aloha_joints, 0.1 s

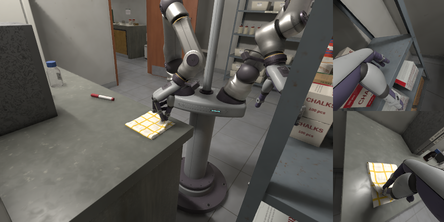R joints -32 37 119 -64 62 142, 485 -118 885, -1 2 -100, 47 -88 -2, 0, tips 17 42 138, 23 55 138, 5 37 97, -11 28 70. L joints -8 15 101 121 -48 -111, 500 252 989, 0 0 -100, -85 -52 0, 106, tips 17 12 136, 28 -115 137, 6 -116 138, -18 -116 134. Camera 1105 83 1272, -84 -26 -48, -31 95 3
[-0.140, 0.269, 1.757, 2.119, -0.839, -1.942, 1.00, 0.017, 0.012, 0.136, 0.028, -0.115, 0.137, 0.006, -0.116, 0.138, -0.018, -0.116, 0.134, -0.564, 0.652, 2.079, -1.111, 1.086, 2.486, 0.00, 0.017, 0.042, 0.138, 0.023, 0.055, 0.138, 0.005, 0.037, 0.097, -0.011, 0.028, 0.070]

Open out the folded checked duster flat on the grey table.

[-0.140, 0.269, 1.757, 2.119, -0.839, -1.942, 1.00, 0.017, 0.012, 0.136, 0.028, -0.115, 0.137, 0.006, -0.116, 0.138, -0.018, -0.116, 0.134, -0.563, 0.651, 2.071, -1.108, 1.090, 2.477, 0.00, 0.018, 0.062, 0.132, 0.022, 0.039, 0.131, 0.005, 0.035, 0.092, -0.011, 0.028, 0.070]
